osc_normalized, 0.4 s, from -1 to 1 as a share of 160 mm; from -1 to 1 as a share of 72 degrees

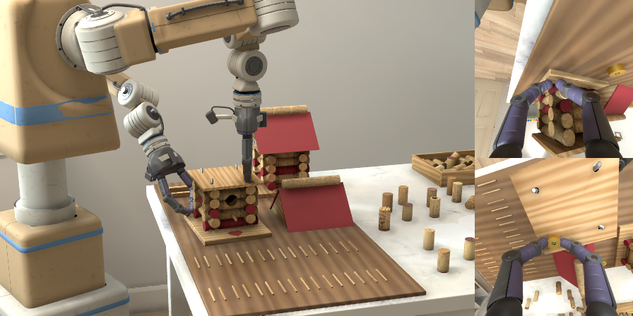R 364 -237 141, 0 -1 -100, 63 77 -1, 16, tips 0 -17 146, 0 16 146. L 299 -103 36, 10 -64 -76, 99 15 1, 4, tips 0 11 146, 0 -10 147. Base. Camera -611 -1517 658, 57 77 -29, 80 -60 -1

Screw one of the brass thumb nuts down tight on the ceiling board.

[0.001, -0.002, 0.000, 0.002, -0.003, -0.563, 0.98, 0.000, 0.000, 0.000, 0.000, 0.000, 0.000, 0.000, 0.000, 0.000, 0.000, 0.000, 0.000, 0.85, 0.000, 0.000, 0.000, 0.000, 0.000, 0.000, 0.000, 0.000, 0.000]
